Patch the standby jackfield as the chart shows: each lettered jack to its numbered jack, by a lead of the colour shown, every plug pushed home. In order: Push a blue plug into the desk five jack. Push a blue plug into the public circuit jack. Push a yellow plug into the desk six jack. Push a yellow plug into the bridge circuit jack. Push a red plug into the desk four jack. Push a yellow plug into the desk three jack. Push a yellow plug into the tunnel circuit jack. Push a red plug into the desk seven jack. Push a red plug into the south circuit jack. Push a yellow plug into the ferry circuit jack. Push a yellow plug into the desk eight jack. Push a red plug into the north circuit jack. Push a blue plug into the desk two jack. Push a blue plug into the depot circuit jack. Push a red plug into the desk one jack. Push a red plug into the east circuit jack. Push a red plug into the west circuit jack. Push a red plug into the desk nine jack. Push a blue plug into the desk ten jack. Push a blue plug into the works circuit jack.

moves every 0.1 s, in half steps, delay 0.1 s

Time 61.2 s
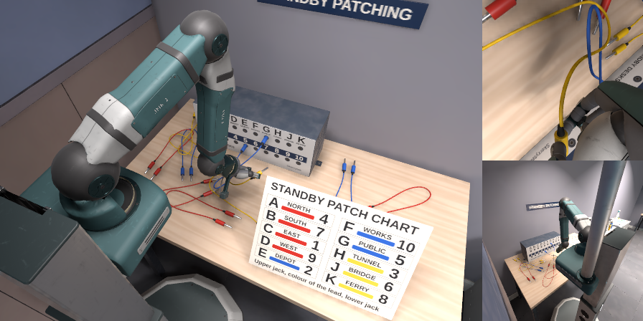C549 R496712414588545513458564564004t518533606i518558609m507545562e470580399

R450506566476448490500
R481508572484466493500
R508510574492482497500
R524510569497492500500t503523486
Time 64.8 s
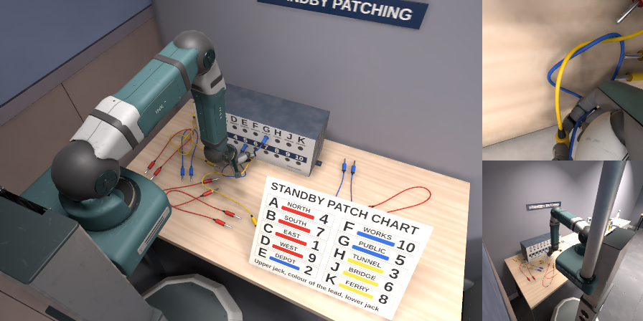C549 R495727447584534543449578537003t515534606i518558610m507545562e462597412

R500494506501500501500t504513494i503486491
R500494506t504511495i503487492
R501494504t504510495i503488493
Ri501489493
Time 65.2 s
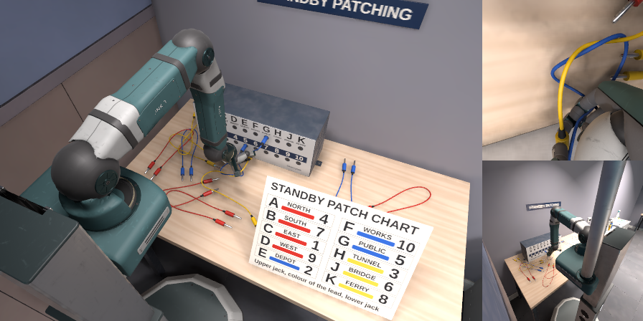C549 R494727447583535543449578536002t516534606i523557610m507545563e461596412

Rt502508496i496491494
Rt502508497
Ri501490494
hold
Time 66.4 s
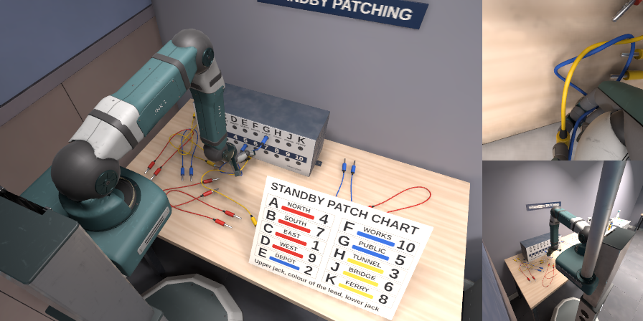C549 R494727448583534544449578536002t516534606i519558610m507544563e461596412

R515496518499494493500
R517496520500494494500
R518496521501494493500
R517496520501494493500
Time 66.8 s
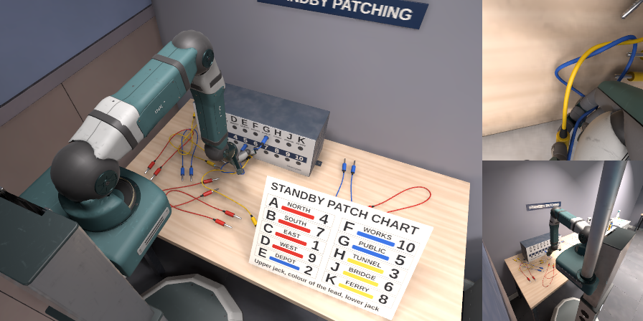C549 R495727450582532547450581531003t517534606i519558610m506545562e461597412

R520494520501496493500
R520494520501498496500
hold
hold
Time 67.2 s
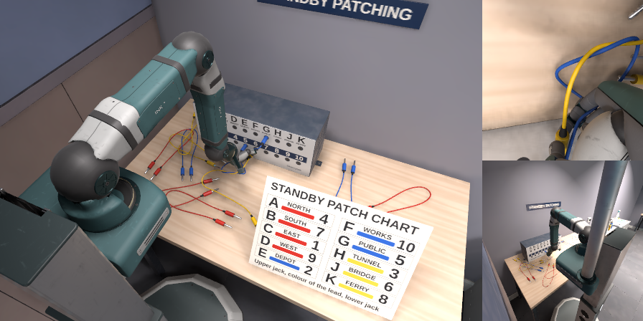C549 R495727451581530550452583528003t520533607i519558609m506545562e461598413

hold
R517494511t500521487i504480486m500500502
R516494504t499511494i502491493m500499505
R511494497t497499499i499505498m500499510
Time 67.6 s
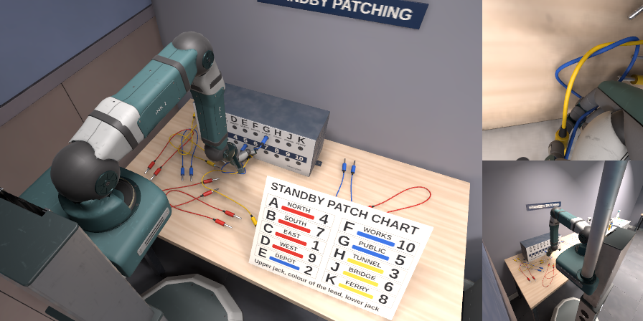C549 R495727451581530550452583529003t520533607i519558609m507545562e461598413

R509494494t497493500i498510499m500499507
R509498494t497492500i498511499m500500506
R506498494t498491501i498509500m500500505
R490490493500500500500i498506500m500501505
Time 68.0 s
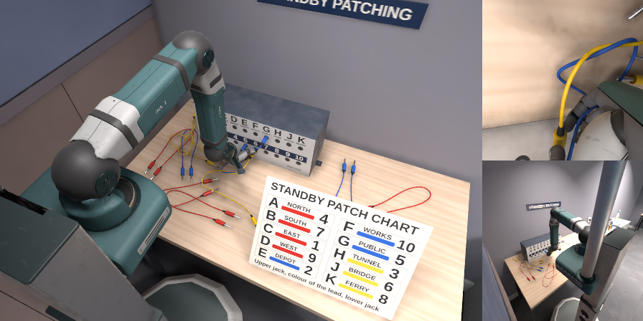C549 R495726450581529550452583529012t518528606i518567607m506542569e461597413

R470478487500496500500t498495500m500501506
R449464463501498501500t500501500i500499500m500502504
R441452443504504507500t500506498i501493498m500502499
R468448448510524518500t501512496i502488496m500500497
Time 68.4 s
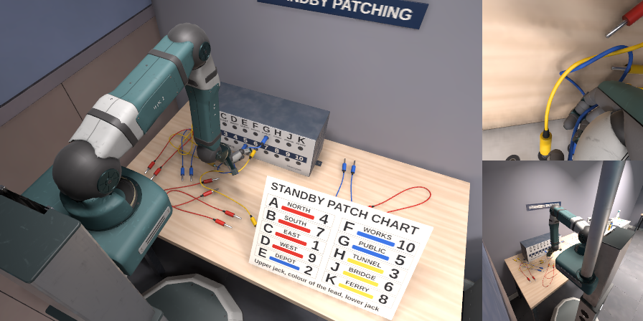C549 R487721445580530552451582529016t517525606i517570607m506542574e459593413

R509454463514544531500t501516494i502485494
R533460476517554537500t501510497i501491497m500500497
R540462483518556538500t499492503i498507504m500500503
R541462487518558535500t499486505i498513506m500502505
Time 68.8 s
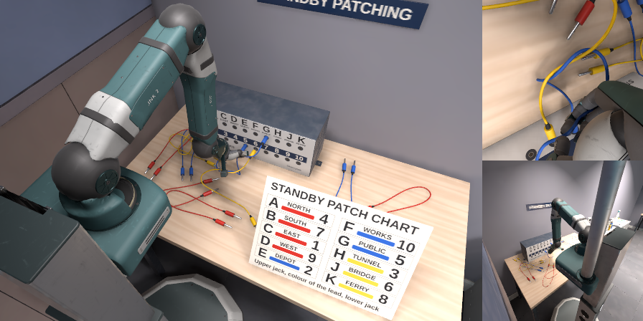C549 R489712437585544530447566554000t518539602i519558603m506542570e458581408

R541462487518558535500i498513505m500502506
R538466487518558535500t500495501i499508502
R533470487520558534500i499504501
R523474486521556533500m500500499
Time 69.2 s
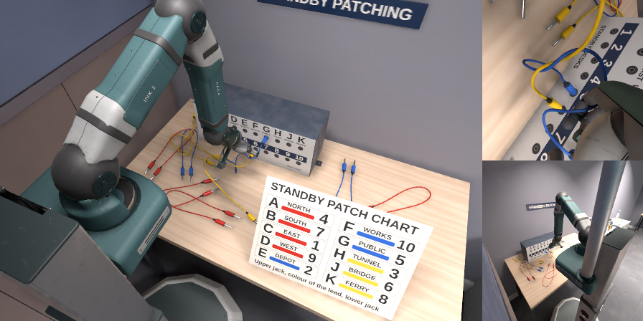C549 R497705433577564502462544581018t517526607i517572609m506544576e461570401

R513480484524556533500i500499500
R501488484524556533500i500498499
R493492484524556533500i501497499m500499499
R487494484524556533500i501496499
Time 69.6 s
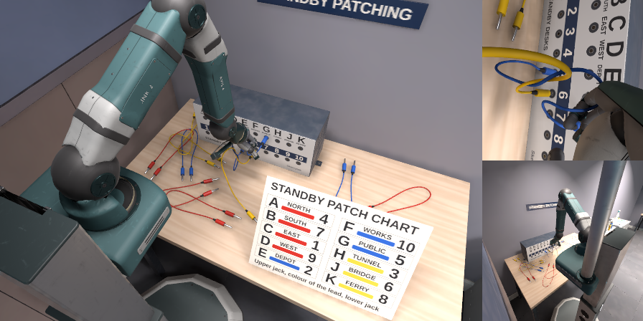C549 R497702429556582486492522597017t517526606i516572609m506544575e462565396

R486494483524556533500
R487494484525556531500i500497499
R487494484525558531500i500497499
R486494483525558531500
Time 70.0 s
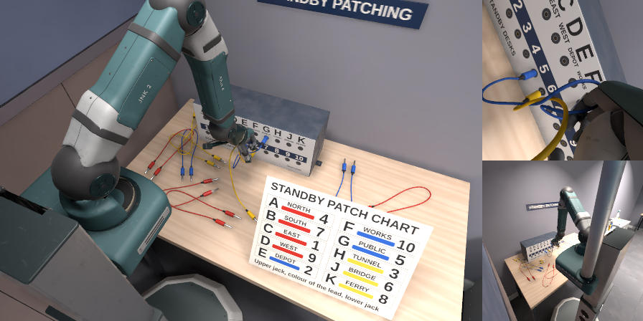C549 R493702426528595485530506595015t517526606i517568608m506543574e462562393

R486494483525558531500
R486496483527556530500
R487496484527556530500
R486494483527556530500
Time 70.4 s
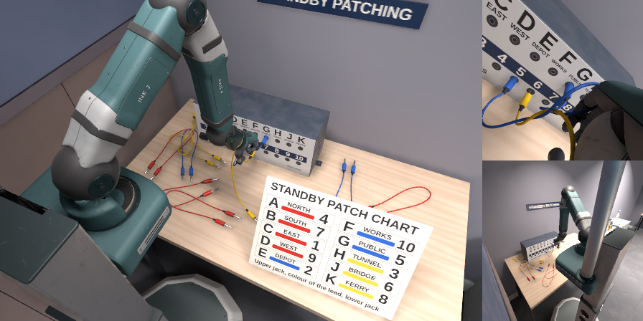C549 R489701423502600498566501575014t517526606i517567608m506543574e463561391

R486494483524554527500m500501501
R492498489515534518500
hold
hold
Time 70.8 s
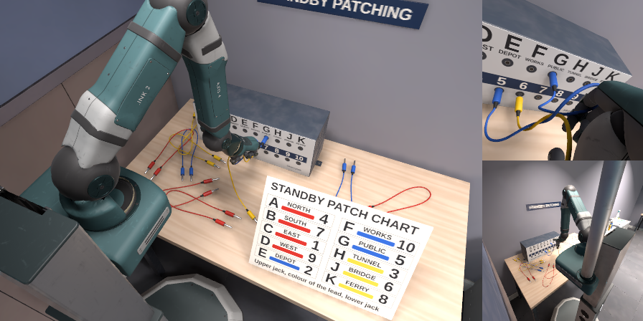C549 R486700421487598514586504551014t517526606i517567608m506544575e464560389

Ri499500500
hold
R499498499501504501500
R493498493511524511500m499500500
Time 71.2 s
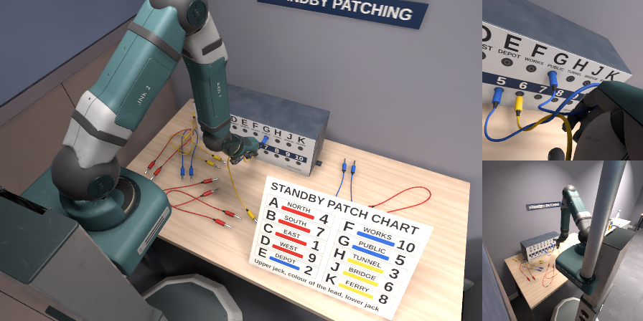C549 R486700421487598514586504551015t517526606i517567608m506544575e464560389

R487496487521546524500
R486496483525556528500
R486496483525556528500
R492508494527556530500
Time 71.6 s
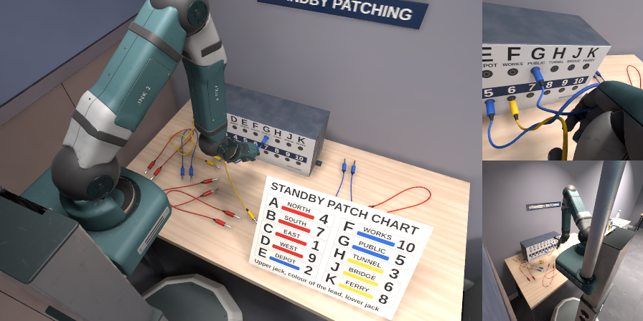C549 R484699419479592534597514522015t517526606i517567608m506544575e464560389

R499522510525556531500
R515546535524556533500m501500499
R529570558521554535500
R538582572518554535500
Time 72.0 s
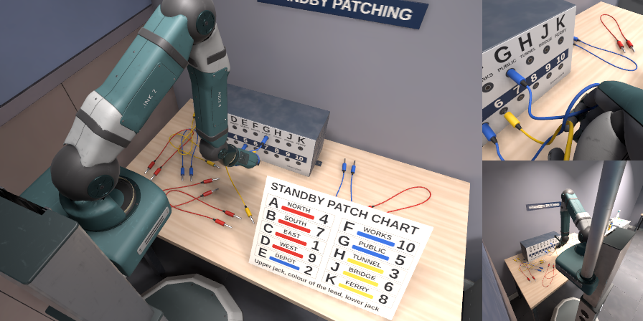C549 R485706425478578559592536486015t517526606i517567608m506544574e467566392

R539580574518552533500i500501500
R532564558513542524500m500499501
R524546538508530517500
R514524520504516510500
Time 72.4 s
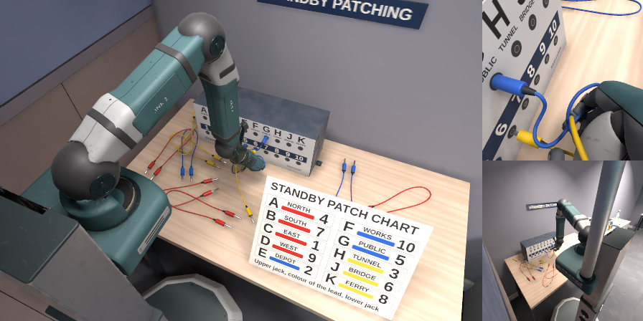C549 R492721440485566574573558463015t517526606i517568608m507543574e469582401

hold
Rm500501500
Ri500499500
hold
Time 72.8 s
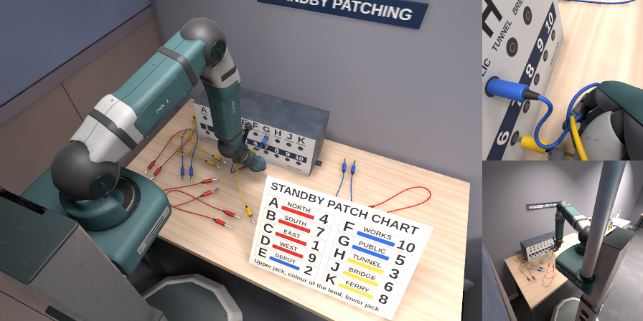C549 R493723441487565575570560461015t517526606i517568608m507543574e469586403

hold
R496510507500498500500t500502499i500498499
R490522516500496500500t500507498i501494497m500500498
R489526520500496500500t500503499i500497499m499500500
R490524518500496500500t500507498i501493498m500500498
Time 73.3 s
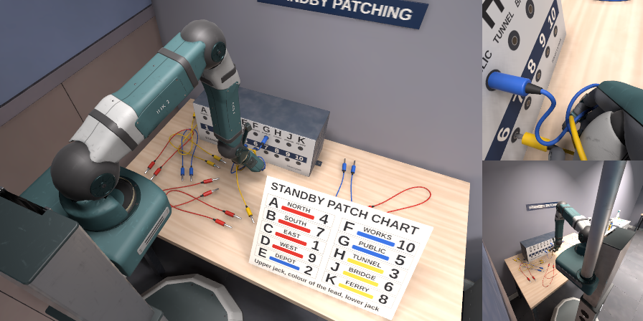C549 R492725443486565575570560462012t517528605i518566607m507543573e469588404

R493516510t500499501i500500501m500500502
Rt501504499i501495499m500500499
Rt500497502i499503502m500500503
hold
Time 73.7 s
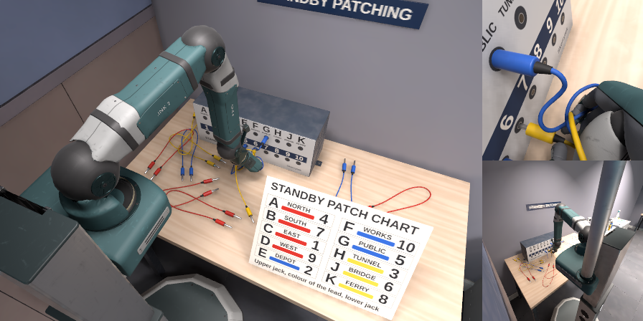C549 R490728445484565574571560463005t518533605i518562606m506543571e468591406

Ri499504502
Ri499503501m500501503
Rt500501500i500500501
Rt500501500i500499500
hold
Ri500498499
Ri500498499m499501501
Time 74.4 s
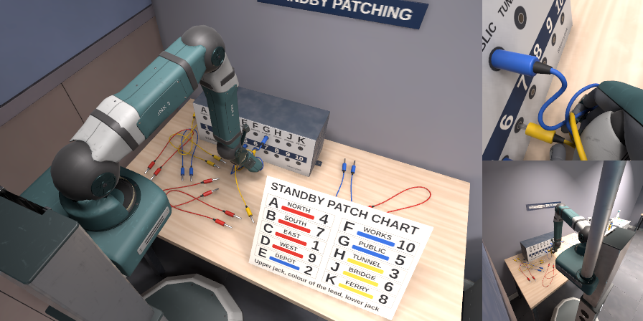C549 R490728445484565574571560463008t517531606i517565608m506543574e468591406

R500500503i500498499
R501500504
Rt500499500i500498500
hold
hold
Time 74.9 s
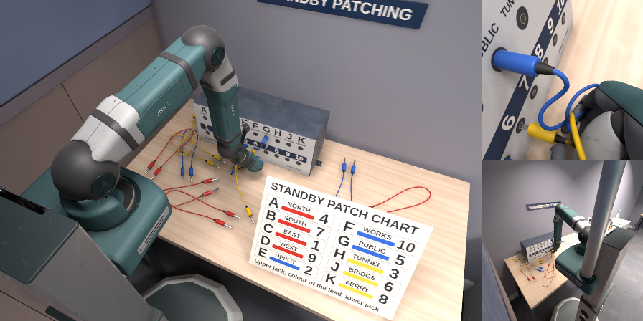C549 R491728446484565574571560463009t517530606i518564608m506544574e468591406

Rt500505500i501495500m501500500
R500502503t500505500
R501502504500498500500i500499500
R500500503
Rt500499500i500499500
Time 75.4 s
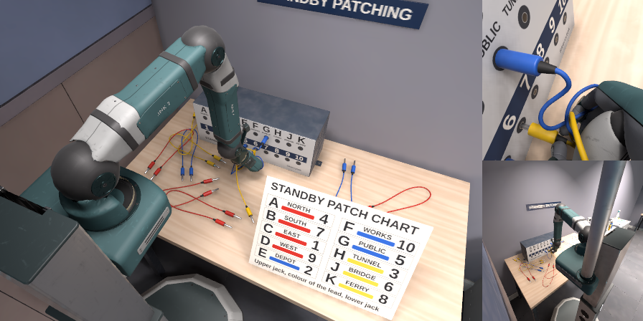C549 R491728446484565574571560463003t517534607i518561608m507543573e468591406

Rt501500498i501495498m499500500
Rt501504497i502491496m500500497
Rt501510494i502487493m500500497
Rt500499501i500501501m500500502
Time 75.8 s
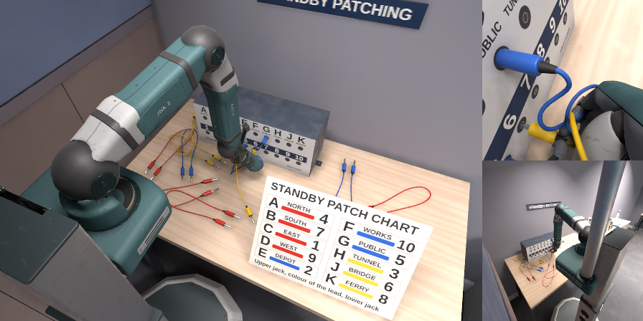C549 R490728446484565574571560463000t518536605i519557606m506543571e468591406

Rt500501501i500500501m500500502
R501500504t500501500i500499500m500501501
R506500509t500502499i500497499m500501498
R507500513t500503499
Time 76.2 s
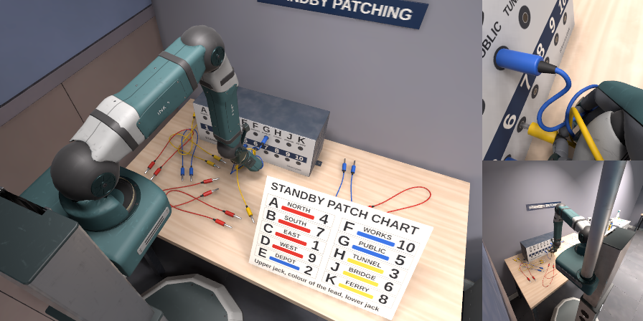C549 R490728446484565574571560463000t518537605i519557606m507543571e468591406

R508500517t500501500i500498500m500500499
R510500518t501502500i500498500
R511500520i500497500m500500499
Rt501503499
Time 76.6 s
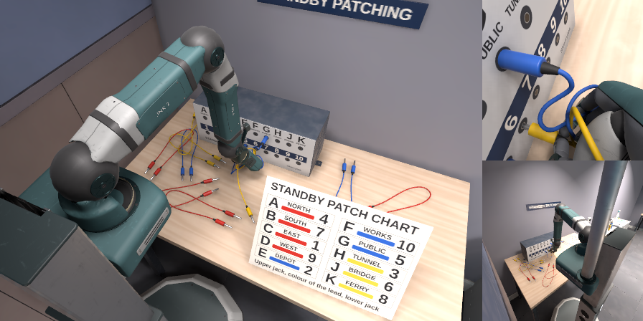C549 R491728447484565574571560463000t517537605i519556606m507543570e468591406

hold
Rt501504499i500496499m500500499
hold
R510498521t502505498i501495499m500500498
R511498525
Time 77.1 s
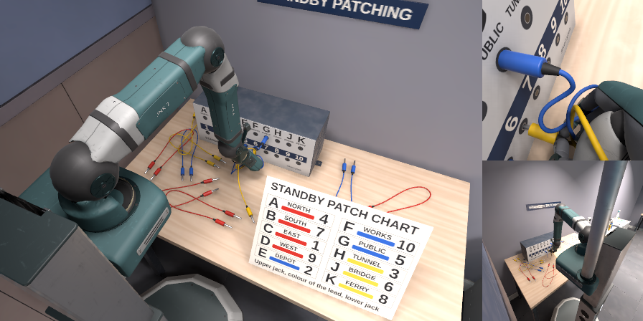C549 R491728447484565574571560463000t517537605i519556606m507544568e468592406

R513500527t502506497i501494498
R510500521t501507497i501493498m499500499
R510498521
R510500524t501509496i501492497m500501498
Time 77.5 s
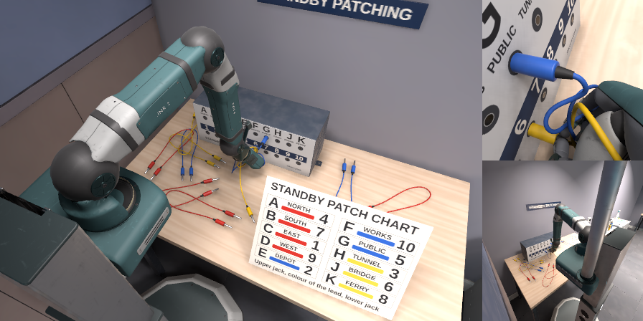C549 R492728449484565574571560463000t517537605i519556606m507544566e468592406

R513500527
R514498531
R515498533t502510495i502491496m500500499
hold
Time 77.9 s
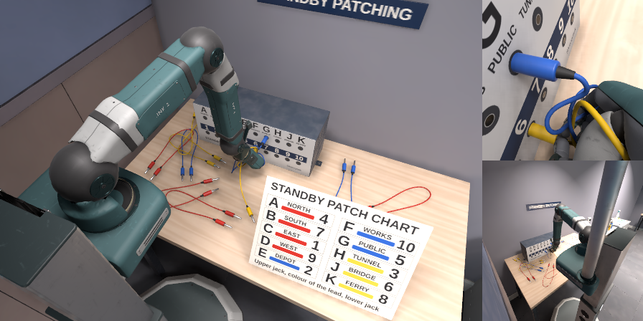C549 R492728449483565574570561463000t517537604i519556605m507545565e468592406

hold
R513498527t501509496i501491497
R510498521t501501501i500499500m500499504
R507498516501500499500t500493502i499508502m500498508
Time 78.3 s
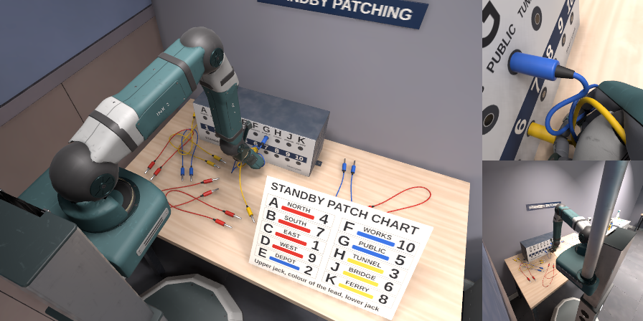C549 R492728449484565574570561463000t517537604i519556605m507545564e468592406

R504498510t500490503i498511502m499499509
R503498508t500488504i497513503m499500508
R506498506t500492502i497512504m499501507
R506490492500500500500t500497500i498508502m500502506
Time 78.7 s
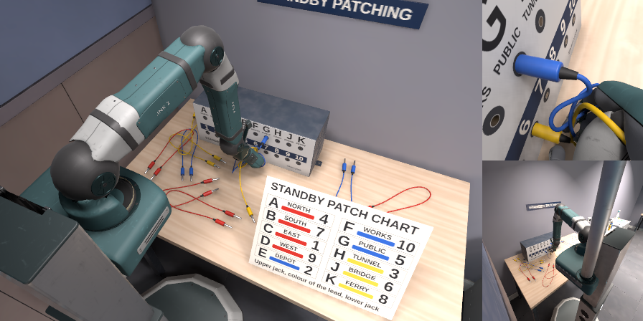C549 R492728450484564575570561463012t517528607i517567607m506543572e468592406

R506478477500504500500
R504476467500506500500i500501500
R500476463t500500499i500497499
R493480459500504500500m500500499
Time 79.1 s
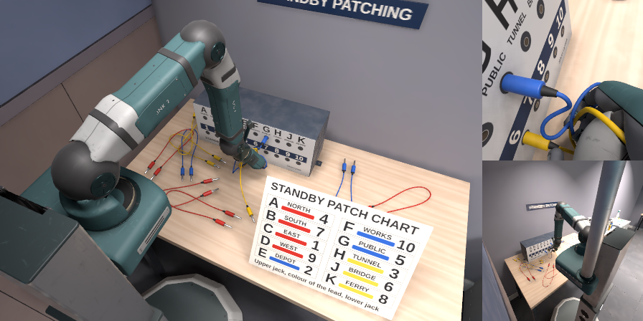C549 R494723445487564575570560461018t517526607i516573609m506544577e469588404

R489484458500504500500i501496499
R487486459500504500500i501496500
R489488466500504500500m500500499
R493494479i500497500
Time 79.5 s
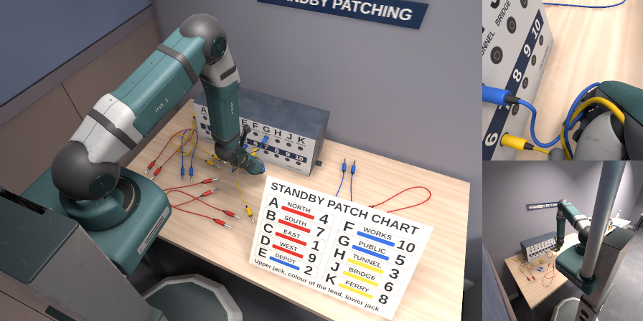C549 R491720436489564576568560459015t517526606i517568608m506544576e470583401

Rm500500499
hold
Rm500500499
Rt499494500i499506499
R497500497497492497500t498487506i497520508
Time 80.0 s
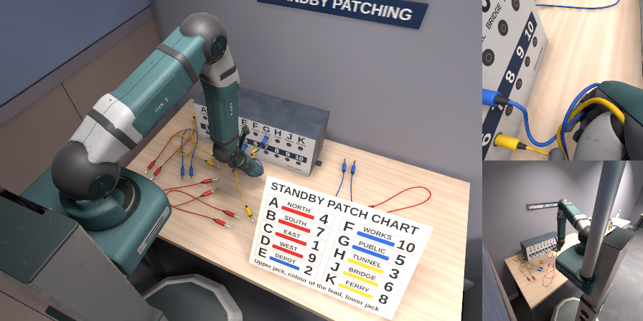C549 R491719434489564576568560458014t517526606i517566608m506544574e470582400

R496500496494484491500t497485509i496523509m500499500
R496498496494480489500t498488508i497521508
R496498496494478489500t498494504i499512503
R496500496492476489500i501498501
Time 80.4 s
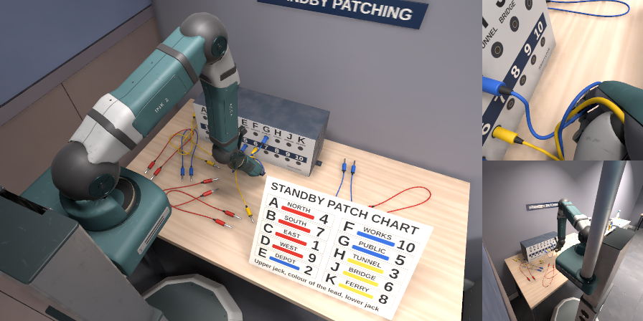C549 R490719433485568572576554465041t515511615i513591617m506543574e470582400

R494500497492476489500i502493499
R494500497493478487500t501500501i501492499
R494500494493478487500
R494500494493476487500
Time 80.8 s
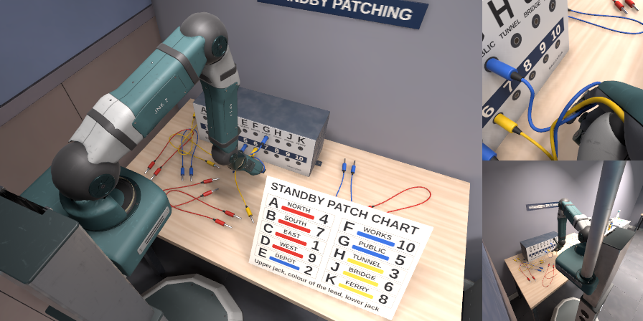C549 R489720432479573565586545476040t514510615i515585617m506543574e471582400

R494498497493476487500
R494498497492478489500
R494500497492478489500
R494500494493478487500
